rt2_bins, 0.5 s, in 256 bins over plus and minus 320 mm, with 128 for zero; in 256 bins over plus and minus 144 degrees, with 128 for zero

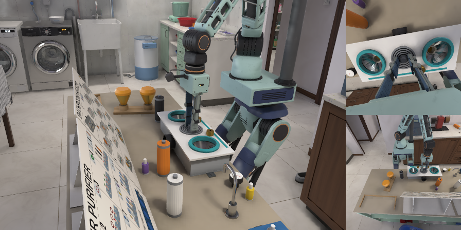R 395 264 919, 1 0 -100, 10 -100 0, 30. Base. Camera 753 1117 1361, -29 -86 -41, -95 31 2

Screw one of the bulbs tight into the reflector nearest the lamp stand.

0 129 122 146 128 128 130 199 128 128 128
